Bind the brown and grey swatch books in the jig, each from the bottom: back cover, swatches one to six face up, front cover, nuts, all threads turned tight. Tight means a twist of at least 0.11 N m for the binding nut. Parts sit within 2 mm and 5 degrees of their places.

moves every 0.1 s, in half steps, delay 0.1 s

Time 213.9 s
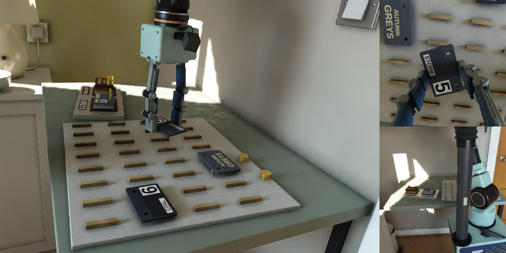C522 R493555402502600499435500424055e412449389

R450500568501408502500
R448500568500408500500
R449498567500408500500
R448500568501408502500
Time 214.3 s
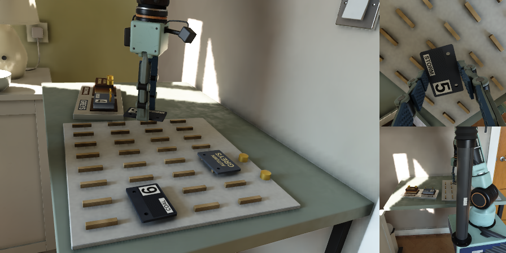C522 R481555417501600500498500400055e407446386

R448500568501410502500
R449500567500410500500
R450498568500408500500
R450500568501408502500
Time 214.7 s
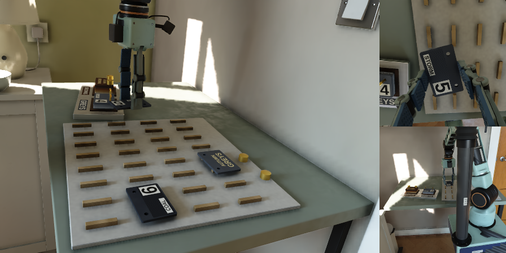C522 R469555434501600499570499429055e405446386

R449500567501410502500
R449500567502410499500
R449500567502416499500
R449500567500432500500e491508526
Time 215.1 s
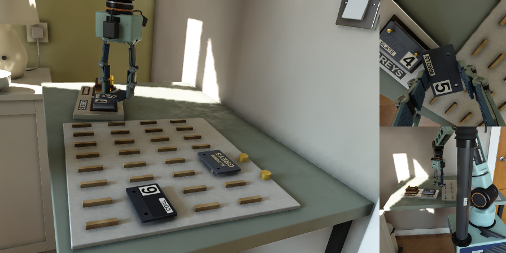C522 R458555449501600500599499489055e404447389

R451502565501448502500
R460502555501470502500
R470502539500486500500
R484504521
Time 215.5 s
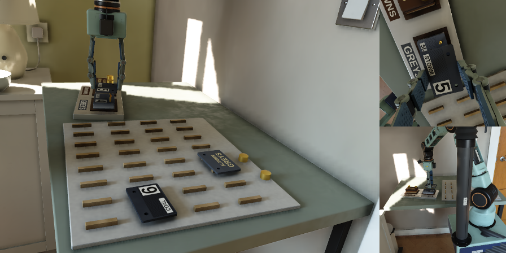C522 R449555461501600500598500521055e403449394

R495506507
R500506500501500502500
R499506498
R502504499
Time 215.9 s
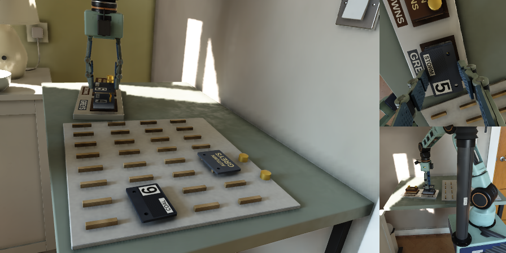C522 R447556464500600500597500524055e403450396

R502502499
hold
hold
hold
R501502502502500499500
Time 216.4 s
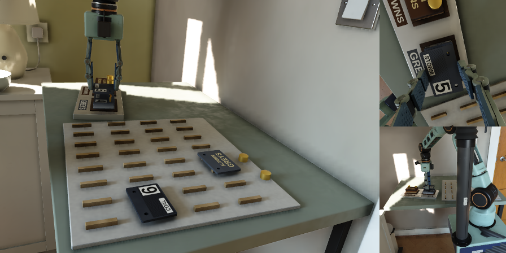C522 R447557464500600500597500524055e403450396

R501504502503500497500
R500506500505500496500
R500508500
R500512500
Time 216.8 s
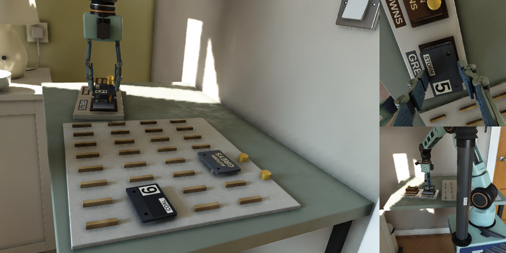C522 R447558464502600502597497524055e402449395

R500512500
R500512500
R500510500
R500512500498500501500
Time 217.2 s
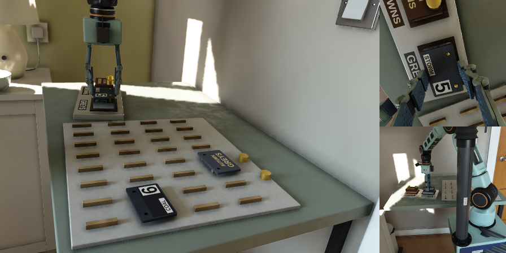C522 R447560464502600502597497524055e403450396

R500512500497500503500
R500510500
R500510500498500501500
R500508500
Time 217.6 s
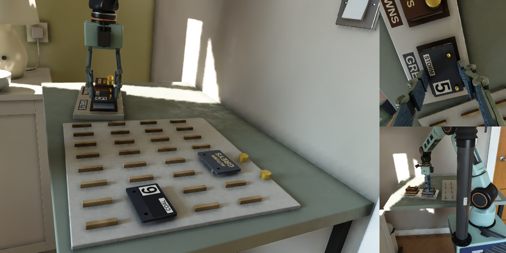C522 R447563464501600501597499524055e404451398

hold
hold
R500502500500500500510
R500502500500500500509
hold
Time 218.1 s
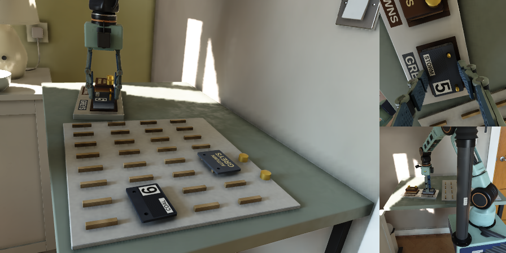C522 R447563464501600501597499524056e404451398

hold
R500492500
R502474496
R509464479
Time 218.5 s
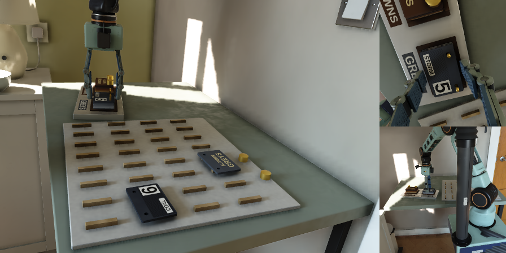C522 R447563464501600500597499524064e404451398

R524470445
R537482416498498501500
R540492405498496501500
R539498404500494500500
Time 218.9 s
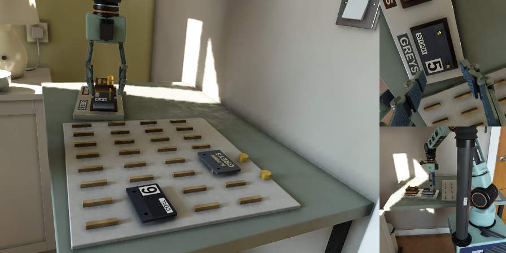C522 R452557453501600500597499524064e404447389

R541500403500494500500
R543500403498494501500
R542500404498494501500
R540500405499494498500
